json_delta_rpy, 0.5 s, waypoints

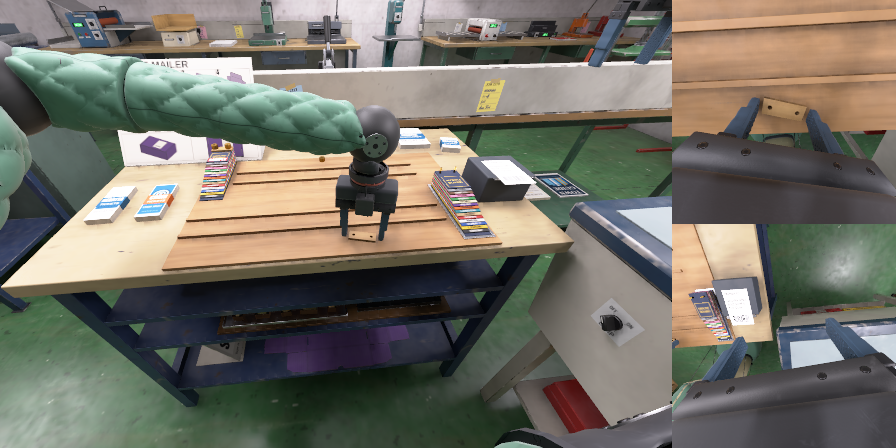R 599 -719 308, 0 0 -100, 0 -100 0, 110. L 530 -179 25, 0 1 -100, -40 -92 -1, 66. Camera 142 -27 400, 74 -18 -65, -24 -97 0

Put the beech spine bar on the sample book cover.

{"right": {"position": {"x": 0.0, "y": 0.1, "z": 0.0}}, "left": {"position": {"x": -0.4, "y": 0.6, "z": -4.2}}}
